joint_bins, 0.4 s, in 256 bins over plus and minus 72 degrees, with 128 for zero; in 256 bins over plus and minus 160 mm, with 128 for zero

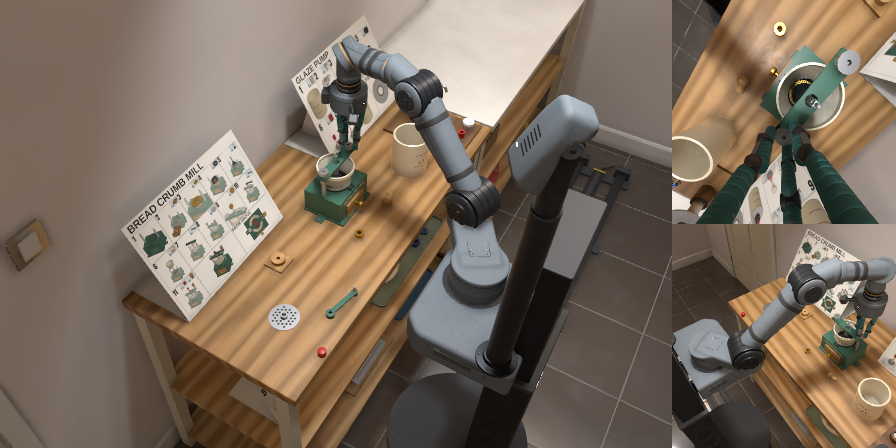R joints 58 -41 37 64 -28 94 -35, 559 -261 173, 0 0 -100, 17 99 0, 25. Torso joints 714. Base. Camera -157 994 1423, 35 -58 -74, -86 -52 0

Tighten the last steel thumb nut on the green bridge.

128 128 127 128 128 128 203 31 126 128 128 128
